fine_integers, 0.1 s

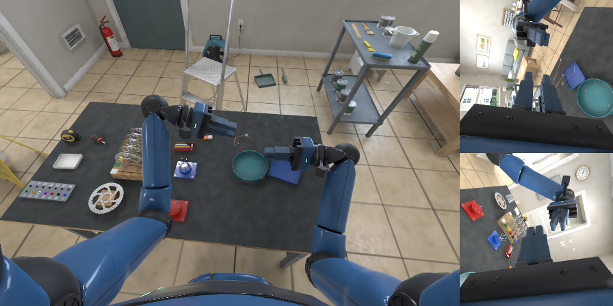R 471 -100 1146, 3 100 -4, 21 3 98, 2. L 526 14 1185, 0 -94 -34, -14 34 -93, 16. Base. Camera 104 2 1642, 59 2 -81, 4 -100 0
47068,-10027,114570,-2700,-21609,-20887,193,52642,1356,118486,1747,-25020,17505,1615,0,0,0

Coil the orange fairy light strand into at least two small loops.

47064,-10015,114574,-2697,-21611,-20890,0,53030,-436,117452,1776,-25026,17520,1615,7,8,0
